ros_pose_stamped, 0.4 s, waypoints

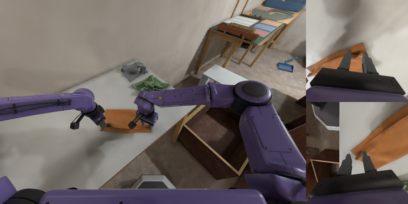R 407 28 871, 0 0 -100, 51 86 0, 34. L 414 278 872, 0 0 -100, 62 79 0, 34. Base. Head 0 52. Camera 126 0 1426, 62 0 -78, 0 -100 0
right_pose: {position: {x: 0.4071, y: 0.0279, z: 0.8708}, orientation: {x: 0.262, y: 0.965, z: 0.001, w: 0.002}}
right_gripper: {position: 0.0342}
left_pose: {position: {x: 0.4145, y: 0.2775, z: 0.8718}, orientation: {x: 0.328, y: 0.945, z: 0.000, w: 0.001}}
left_gripper: {position: 0.0339}
base: {forward: 0.0000, left: 0.0000, turn_left: 0.000}
head: {pan: -0.001, tilt: 0.901}

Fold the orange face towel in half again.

right_pose: {position: {x: 0.4024, y: 0.0304, z: 0.8511}, orientation: {x: 0.069, y: 0.998, z: 0.002, w: 0.002}}
left_pose: {position: {x: 0.4107, y: 0.2783, z: 0.8527}, orientation: {x: 0.083, y: 0.997, z: 0.001, w: 0.000}}
base: {forward: 0.0002, left: 0.0000, turn_left: 0.000}
head: {pan: 0.000, tilt: 0.901}
